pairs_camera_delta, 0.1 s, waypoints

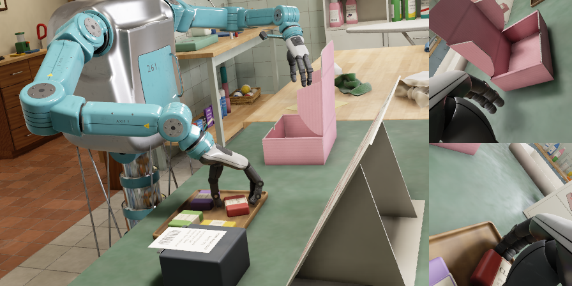R 45 122 1223, 12 95 29, 99 -14 3, 58, tips 15 10 125, 21 83 125, 4 83 125. L 270 -199 1770, 13 95 29, -27 -25 93, 73, tips 15 -3 125, 21 -91 125, 4 -91 125. Base. Camera 501, -13 -95 -29

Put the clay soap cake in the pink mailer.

R: position x=+0 y=-1 z=+0 grip=-2 thumb thumb_x=+0 thumb_y=+2 thumb_z=+0 index index_x=+0 index_y=-3 index_z=+0 middle middle_x=+0 middle_y=-3 middle_z=+0 | L: position x=+0 y=+0 z=+0 grip=-1 thumb thumb_x=+0 thumb_y=-1 thumb_z=+0 index index_x=+0 index_y=+0 index_z=+0 middle middle_x=+0 middle_y=+0 middle_z=+0 | base forward=+0 left=+0 turn_left=+0.0
